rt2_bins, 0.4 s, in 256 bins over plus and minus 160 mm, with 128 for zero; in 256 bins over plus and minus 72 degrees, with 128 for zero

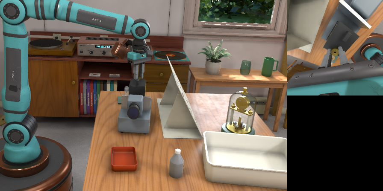R 608 191 198, 0 0 -100, -47 -88 0, 23. Camera 1094 -1246 725, -28 88 -38, 95 32 5

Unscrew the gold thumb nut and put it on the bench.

0 128 128 128 128 128 162 168
